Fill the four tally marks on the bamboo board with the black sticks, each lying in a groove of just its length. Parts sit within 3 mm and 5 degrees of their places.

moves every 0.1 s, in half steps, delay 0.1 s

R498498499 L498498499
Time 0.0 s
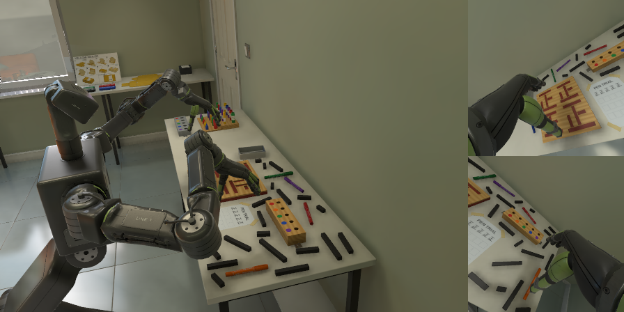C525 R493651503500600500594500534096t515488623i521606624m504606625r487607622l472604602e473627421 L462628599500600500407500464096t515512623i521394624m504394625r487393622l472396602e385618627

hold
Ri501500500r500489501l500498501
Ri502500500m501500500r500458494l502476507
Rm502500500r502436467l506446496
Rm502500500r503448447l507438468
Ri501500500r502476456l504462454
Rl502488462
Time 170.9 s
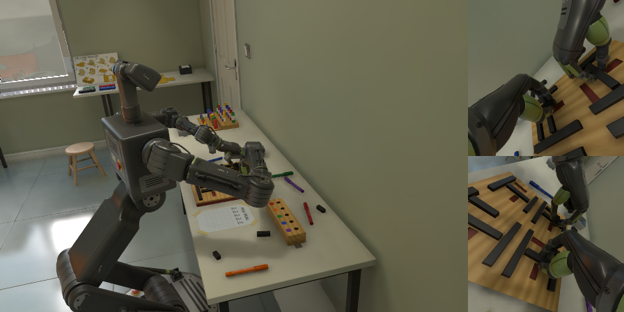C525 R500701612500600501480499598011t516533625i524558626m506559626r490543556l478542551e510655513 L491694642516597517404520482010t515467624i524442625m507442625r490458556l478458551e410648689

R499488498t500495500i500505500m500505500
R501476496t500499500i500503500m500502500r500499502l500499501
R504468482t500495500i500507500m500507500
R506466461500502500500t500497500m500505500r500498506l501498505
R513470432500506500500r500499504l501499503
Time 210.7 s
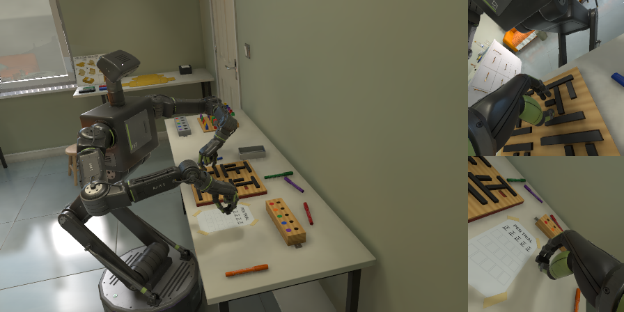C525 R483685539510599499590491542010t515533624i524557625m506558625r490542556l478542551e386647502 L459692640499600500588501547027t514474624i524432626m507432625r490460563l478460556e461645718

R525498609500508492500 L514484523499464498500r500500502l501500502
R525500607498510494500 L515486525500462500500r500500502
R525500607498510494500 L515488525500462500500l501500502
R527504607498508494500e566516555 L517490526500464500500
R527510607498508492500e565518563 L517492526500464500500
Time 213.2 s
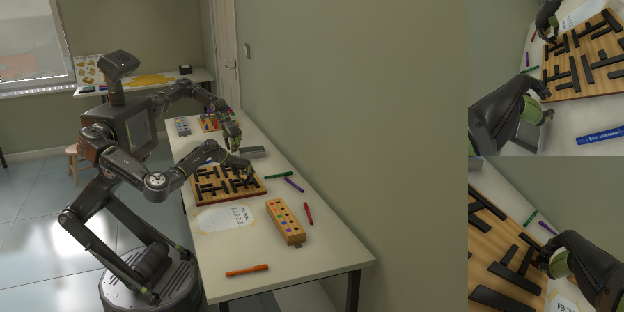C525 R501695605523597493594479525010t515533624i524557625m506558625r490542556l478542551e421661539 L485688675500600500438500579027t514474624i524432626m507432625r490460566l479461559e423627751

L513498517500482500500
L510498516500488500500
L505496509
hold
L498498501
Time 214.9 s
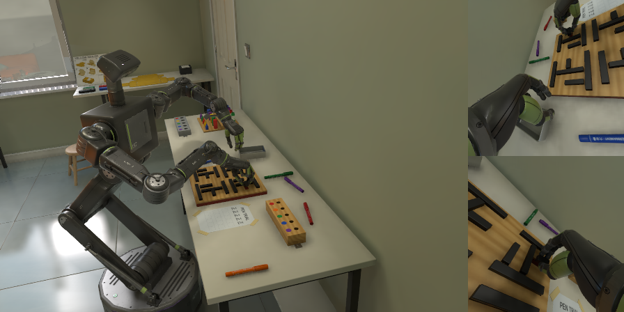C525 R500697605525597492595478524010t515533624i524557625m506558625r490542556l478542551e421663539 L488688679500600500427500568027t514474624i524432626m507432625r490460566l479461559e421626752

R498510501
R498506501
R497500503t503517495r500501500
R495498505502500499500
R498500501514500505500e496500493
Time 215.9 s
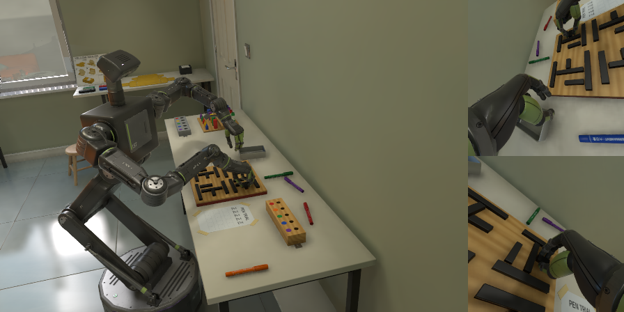C525 R500700605516599503596484521010t515534624i524558626m506559626r490543556l478542551e419664538 L488688679500600500427500568027t514474624i524432626m507432625r490460566l479461559e421626752

R504502501495500520500
R502502501497500513500
R500500500498500507500
hold
R498500499500500500500
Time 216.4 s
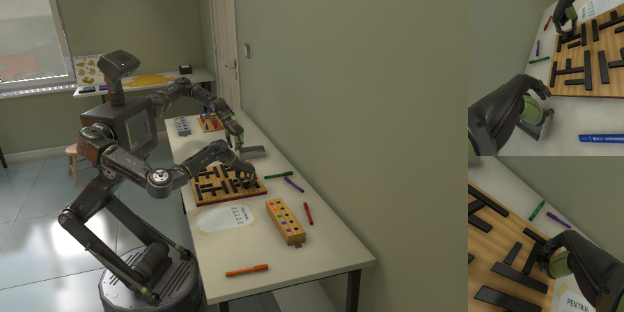C525 R501701605502600499598498521010t515533624i524558625m506558625r490543556l478542551e424660543 L488688679500600500427500568027t514474624i524432626m507432625r490460566l479461559e421626752

hold
Rt502512496i499493497m500493497 L498496499t501507501i500494500m499494501
Rt501504499i499497499m500498499 L498488499500504500500t501515501i500486500m499486501
R498498499t500499500i500501500m500501500 L498480499502510499500m500487500
Rt500497500i500503500m500503500 L498468501502518499500
R498496499t500495500i500505500m500505500 L498460499500526500500
R498486499 L498454499500530500500
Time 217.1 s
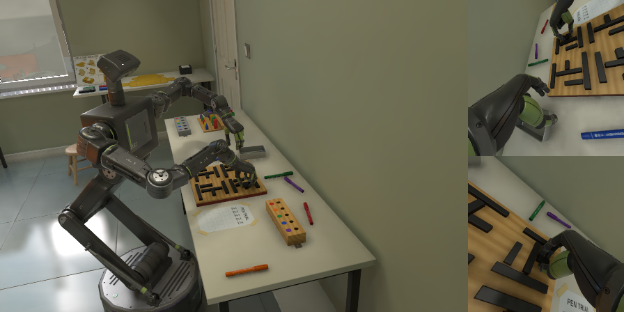C525 R501701605502600500598498521013t515531624i524560626m507560626r490543556l478542551e424660543 L488684680500600501433500574054t515488625i524419626m506419625r490460566l479461559e421626752

R497476495t500495500i500506500m500506500r500499501l500499501 L498452499500532500500
R491466488500496500500t500497500i500505500m500505500r500500503 L498456499500530500500
R478462479500492500500t500497500i500506500m500505500r500499504l501498505 L498462499500524500500
R460458465500488500500t500486500i500516500m499515500r500499503l501499504e480480449 L498470499500518500500
R444456453500484500500r500497504 L498478499500512500500
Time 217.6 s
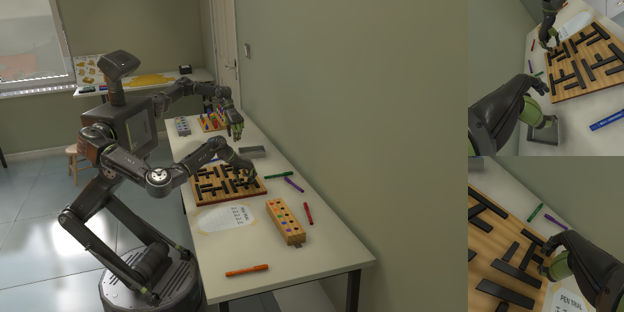C525 R498694603502600499597498524027t515526624i524567625m507568626r490542559l478540553e423657539 L488673680500600500455500589056t515489625i524418626m507418625r490460566l479461559e423627751

R433456443501480502500r500498504l501499503
R428458441501478502500
R428456441501478502500r500500502l501499503
R428454441501480502500r500500502l500500502 L498498501
R431452442501480502500
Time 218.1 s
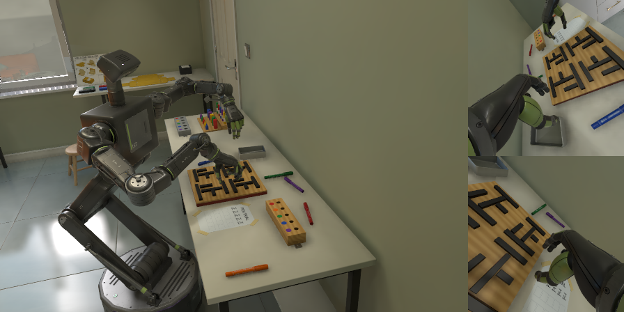C525 R481683588501600500591499541054t515512624i524582625m506581626r490540564l479539558e411653520 L488670679500600500460500591056t515489625i524418626m507418625r490460566l479461559e424627751

R433454443499480502500r500500502
R439460450499482502500
R449466458501486502500
R463474469501490502500
R475482478501494502500
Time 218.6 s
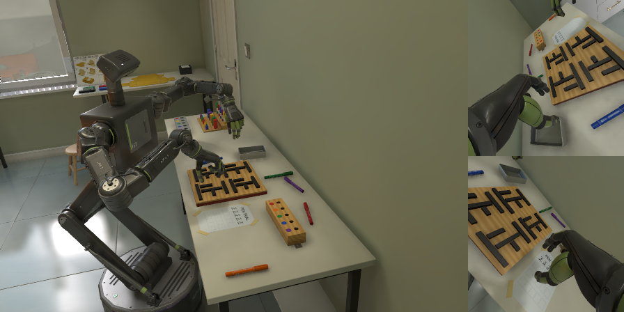C525 R465672574500600500583500555055t515512624i524582625m506581626r490540566l479539559e396647507 L488670680500600500459500591056t515489625i524418626m507418625r490460566l479461559e424627751

R487490489
hold
hold
hold
hold
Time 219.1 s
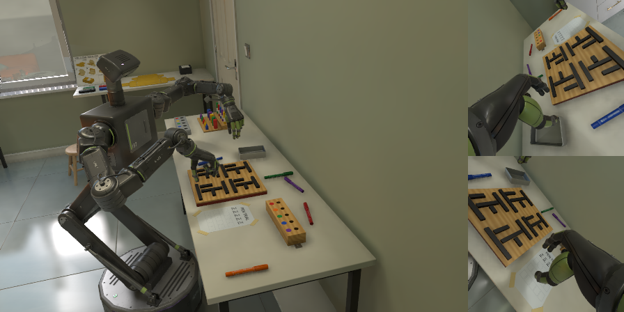C525 R461670571500600500582500557055t515512624i524582625m506581626r490540566l479539559e393646505 L488670680500600500459500591056t515489625i524418626m507418625r490460566l479461559e424627751

hold
hold
hold
hold
hold
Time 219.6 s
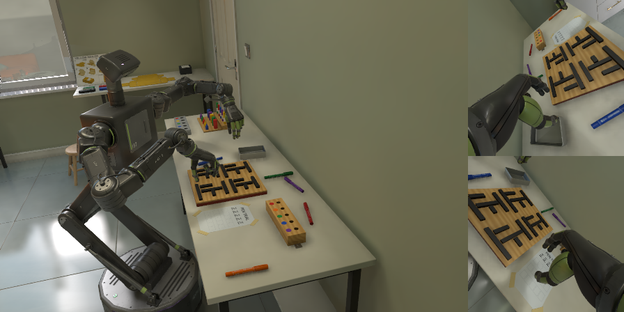C525 R462670571499600500582501557055t515512624i524582625m506581626r490540566l479539559e393646505 L488670680500600500459500591056t515489625i524418626m507418625r490460566l479461559e424627751

done
